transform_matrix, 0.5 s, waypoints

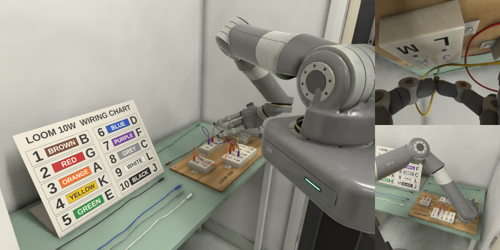R -80 -682 66, 41 -68 -61, 91 39 18, 0, tips 0 -15 161, 30 102 174, 0 8 161, -30 95 177. Base. Camera 464 377 562, -27 -88 -38, -96 29 1
matrix: -0.114 0.906 0.409 -0.080 0.620 0.386 -0.683 -0.682 -0.776 0.175 -0.606 0.066; gripper: 0.000; thumb: 0.000 -0.015 0.161; index: 0.030 0.102 0.174; middle: 0.000 0.008 0.161; ring: -0.030 0.095 0.177
base: 0.000 0.000 0.000

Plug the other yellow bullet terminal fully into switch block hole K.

matrix: -0.233 0.902 0.365 -0.096 0.565 0.431 -0.704 -0.675 -0.791 0.042 -0.610 0.068; thumb: 0.000 0.001 0.150; index: 0.030 0.107 0.170; middle: 0.000 -0.012 0.148
